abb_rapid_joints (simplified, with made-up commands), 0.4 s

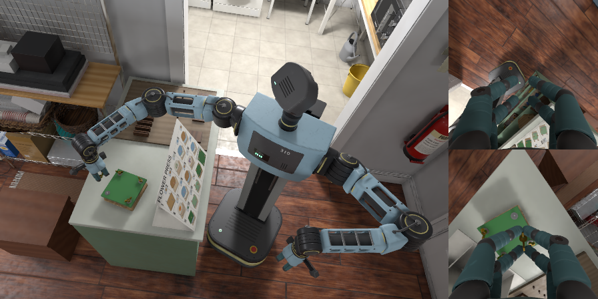R joints 75 77 -82 61 -89 82 -89, 437 -611 996, 0 0 -100, -31 -95 0, 0, tips 19 -8 130, 19 6 130, -19 8 130, -19 -6 130. L joints 114 62 -110 125 -80 85 31, 386 213 1088, -1 0 -100, 87 -50 -1, 15, tips 18 15 131, 19 -16 131, -19 -15 131, -19 16 131. Torso joints 791. Base. Camera 770 51 2142, -53 -20 -83, -48 87 9
T_ROB_R: MoveAbsJ [74.6,77.2,-82.2,60.8,-89.3,82.1,-88.5], v10, fine, tool0;
T_ROB_R: g_MoveTo 0.0;
T_ROB_R: Set_thumb [18.7,-8.1,130.2];
T_ROB_R: Set_index [18.6,6.3,130.4];
T_ROB_R: Set_middle [-18.6,8.1,130.2];
T_ROB_R: Set_ring [-18.6,-5.8,130.4];
T_ROB_L: MoveAbsJ [113.8,62.1,-110.0,125.4,-80.2,84.8,31.0], v10, fine, tool0;
T_ROB_L: g_MoveTo 14.9;
T_ROB_L: Set_thumb [18.4,15.5,131.1];
T_ROB_L: Set_index [18.6,-15.6,131.2];
T_ROB_L: Set_middle [-18.6,-15.4,131.4];
T_ROB_L: Set_ring [-18.6,15.8,130.9];
Set_torso [791.3];
Set_base [0.0,0.0,0.0];

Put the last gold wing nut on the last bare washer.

T_ROB_R: MoveAbsJ [66.4,69.7,-84.3,54.7,-86.9,72.0,-88.3], v200, fine, tool0;
T_ROB_R: Set_thumb [18.6,0.7,126.3];
T_ROB_R: Set_index [18.6,-7.6,123.4];
T_ROB_R: Set_middle [-18.6,-5.8,123.2];
T_ROB_R: Set_ring [-18.6,8.2,123.5];
T_ROB_L: MoveAbsJ [113.8,62.2,-110.0,125.5,-80.2,84.9,31.1], v10, fine, tool0;
T_ROB_L: g_MoveTo 15.0;
T_ROB_L: Set_thumb [18.4,15.9,131.1];
T_ROB_L: Set_middle [-18.6,-15.2,131.2];
T_ROB_L: Set_ring [-18.6,15.9,130.8];
